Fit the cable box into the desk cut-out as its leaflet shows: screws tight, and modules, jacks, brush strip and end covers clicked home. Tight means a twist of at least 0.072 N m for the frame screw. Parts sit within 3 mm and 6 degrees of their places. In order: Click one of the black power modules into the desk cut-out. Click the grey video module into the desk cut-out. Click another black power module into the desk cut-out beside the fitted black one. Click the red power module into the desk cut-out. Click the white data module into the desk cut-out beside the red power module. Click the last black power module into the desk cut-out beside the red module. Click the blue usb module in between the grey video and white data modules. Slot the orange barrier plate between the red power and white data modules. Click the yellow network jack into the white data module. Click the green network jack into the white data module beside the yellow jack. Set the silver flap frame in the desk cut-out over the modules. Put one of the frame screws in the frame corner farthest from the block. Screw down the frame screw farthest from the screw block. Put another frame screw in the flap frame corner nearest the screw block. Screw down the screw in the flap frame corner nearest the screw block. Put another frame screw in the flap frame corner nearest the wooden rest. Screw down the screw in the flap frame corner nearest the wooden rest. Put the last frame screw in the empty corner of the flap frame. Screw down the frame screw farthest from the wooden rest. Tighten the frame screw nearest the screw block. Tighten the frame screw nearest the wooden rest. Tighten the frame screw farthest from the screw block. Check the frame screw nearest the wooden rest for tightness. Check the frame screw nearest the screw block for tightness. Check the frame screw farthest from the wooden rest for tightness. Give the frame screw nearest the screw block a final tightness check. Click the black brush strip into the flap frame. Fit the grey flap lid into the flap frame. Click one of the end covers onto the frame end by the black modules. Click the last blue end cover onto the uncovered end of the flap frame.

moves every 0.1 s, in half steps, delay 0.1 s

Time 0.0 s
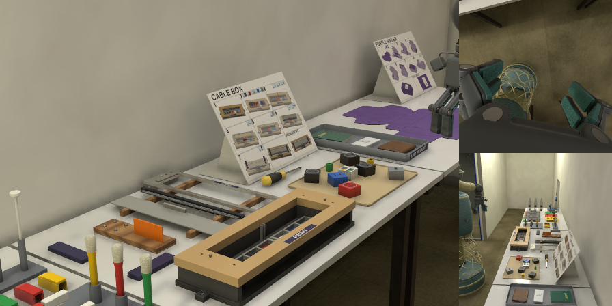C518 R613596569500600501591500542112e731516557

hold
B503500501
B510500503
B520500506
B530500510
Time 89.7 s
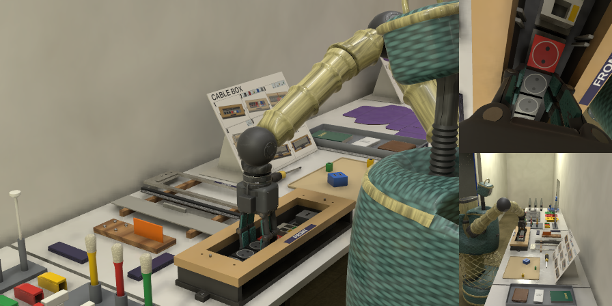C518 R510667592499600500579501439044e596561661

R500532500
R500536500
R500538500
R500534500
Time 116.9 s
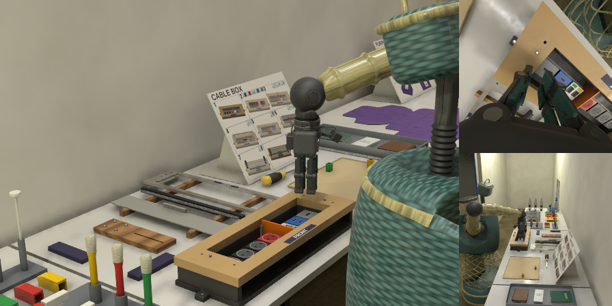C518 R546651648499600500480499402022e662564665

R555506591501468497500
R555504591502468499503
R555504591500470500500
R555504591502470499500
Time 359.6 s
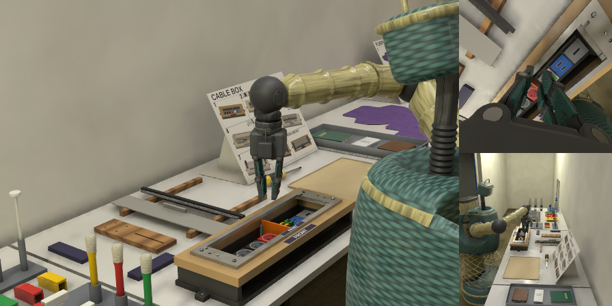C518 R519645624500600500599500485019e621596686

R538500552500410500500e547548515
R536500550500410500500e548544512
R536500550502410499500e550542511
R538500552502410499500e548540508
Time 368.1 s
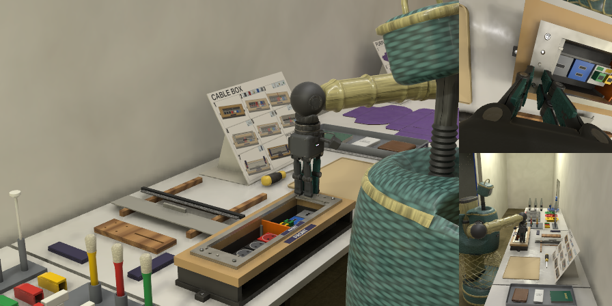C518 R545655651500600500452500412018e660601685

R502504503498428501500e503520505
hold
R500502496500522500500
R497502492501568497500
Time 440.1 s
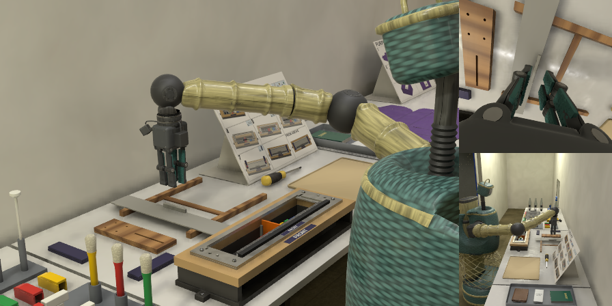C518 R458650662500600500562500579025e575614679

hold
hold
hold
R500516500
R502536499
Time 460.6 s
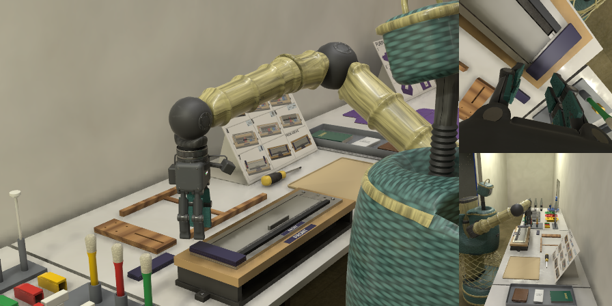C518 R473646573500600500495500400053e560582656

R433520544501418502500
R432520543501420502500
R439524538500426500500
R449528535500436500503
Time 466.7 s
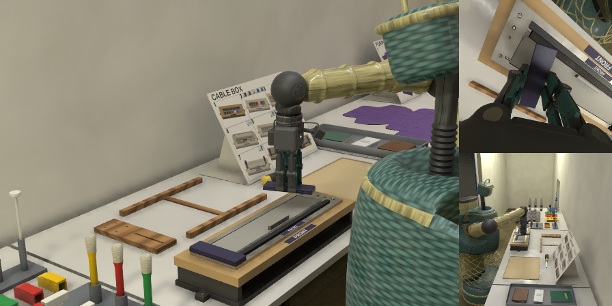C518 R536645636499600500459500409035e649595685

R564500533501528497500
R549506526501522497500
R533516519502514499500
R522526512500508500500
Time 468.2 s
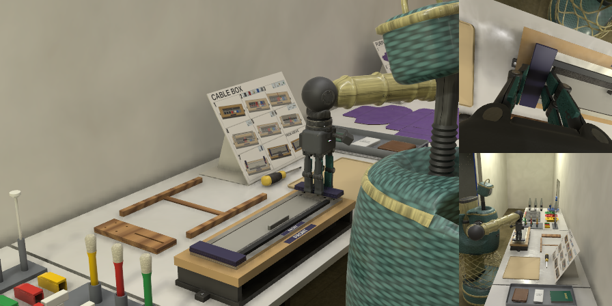C518 R551651645500600500439500421035e665600683

R498510504
R498510501
R499510498
R501510497
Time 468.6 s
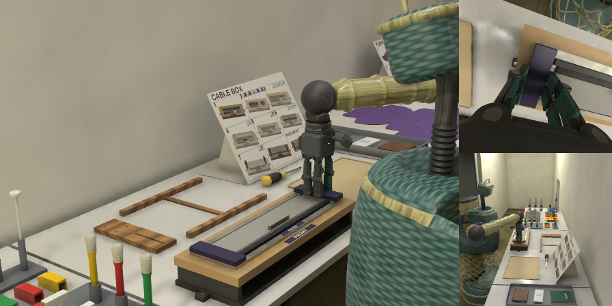C518 R551654645500600500439500421035e665601684

R499510498
R500516500
R500520500500500500500
R500526500
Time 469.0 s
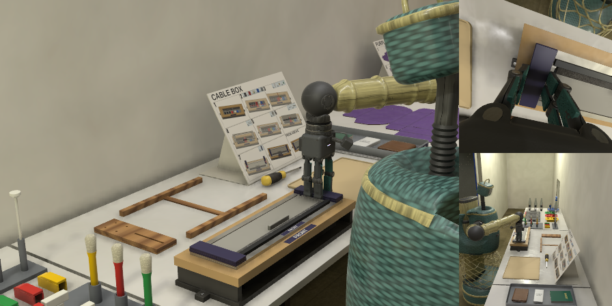C518 R551654645500600500439500421035e665601684

hold
hold
R499512498e496510505
R499502498
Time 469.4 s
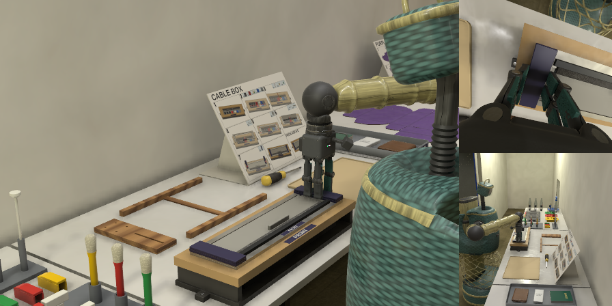C518 R551654645499600500439500421035e665601684

R499500498
hold
hold
R499500498499500498513
R499498498
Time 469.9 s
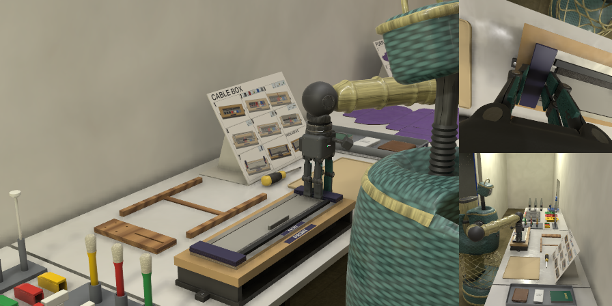C518 R551654645499600500439500421036e665602684

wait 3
R500500500
hold
hold
R500474500500500500510
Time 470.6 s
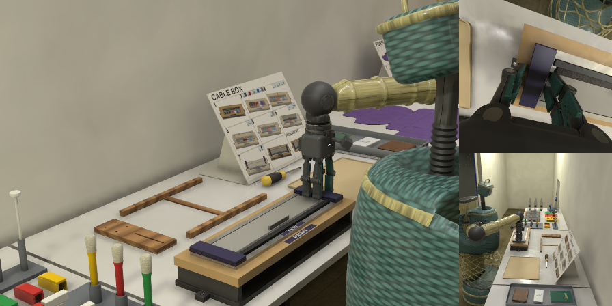C518 R551654645500600500439500421048e665602684

R500448500500500500527
R499422498
R497410499500500500510e497466488
R499416498e495470489
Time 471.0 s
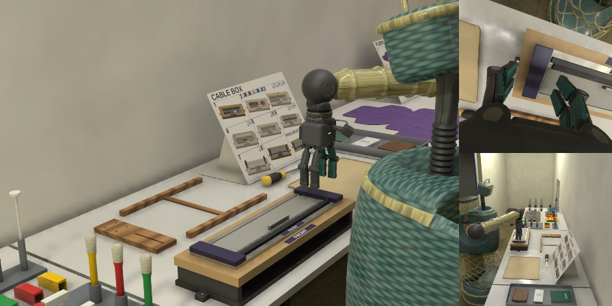C518 R551643645500600500439500421075e665597682

R500432500502500499504e495474492
R498452501
R497470499
R499486498
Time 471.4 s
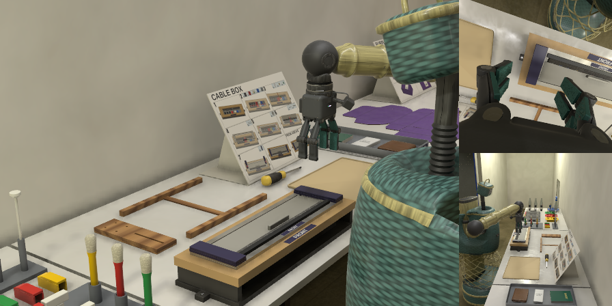C518 R551627645500600500439500421090e664591680

hold
hold
hold
hold
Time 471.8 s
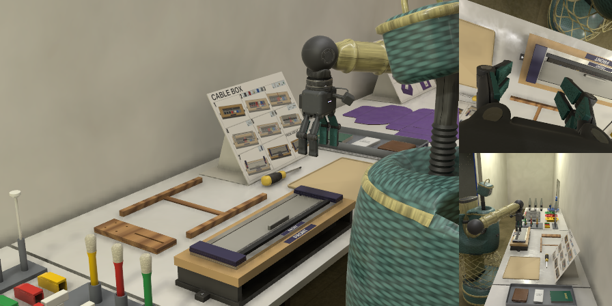C518 R551626645500600500439500421090e664590680

hold
hold
hold
hold
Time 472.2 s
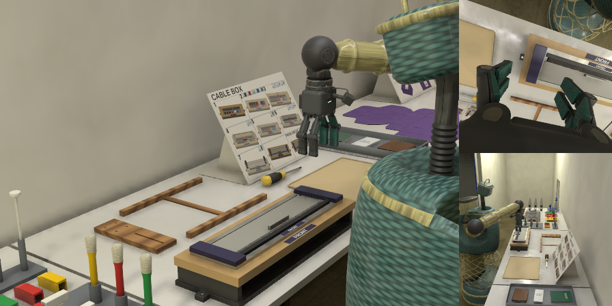C518 R551626645500600500439500421090e664590680

hold
hold
hold
hold
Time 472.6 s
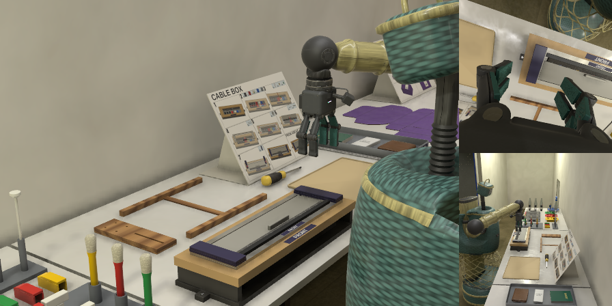C518 R551626645500600500439500421090e664590680

done
